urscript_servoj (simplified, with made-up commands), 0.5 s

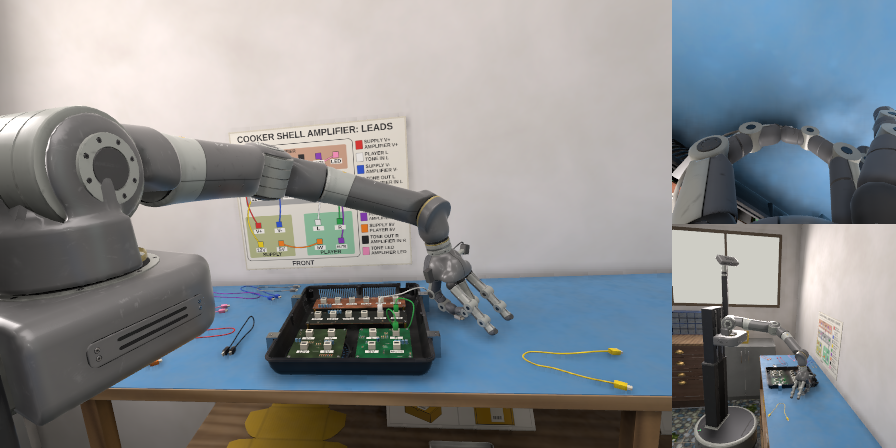R joints -15 92 -69 64 -82 -65 -92, 767 -233 12, 16 -20 -97, -45 -88 11, 0, tips 0 -15 158, 30 117 163, 0 4 159, -30 115 165. Torso joints 892. Base. Camera -128 -424 437, 85 50 -19, 49 -87 -8
servoj([-0.2698, 1.6068, -1.1966, 1.1083, -1.4282, -1.1314, -1.6105])
rq_move(255)
set_thumb([0.000, -0.015, 0.158])
set_index([0.030, 0.117, 0.163])
set_middle([0.000, 0.004, 0.159])
set_ring([-0.030, 0.115, 0.165])
set_torso([0.892])
set_base([0.000, 0.000, 0.0000])

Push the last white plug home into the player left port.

servoj([-0.3052, 1.5953, -1.2114, 1.1482, -1.4392, -1.1238, -1.6306])
set_thumb([0.000, -0.011, 0.156])
set_index([0.030, 0.102, 0.173])
set_middle([0.000, 0.000, 0.157])
set_ring([-0.030, 0.100, 0.174])
set_base([0.000, 0.000, -0.0001])
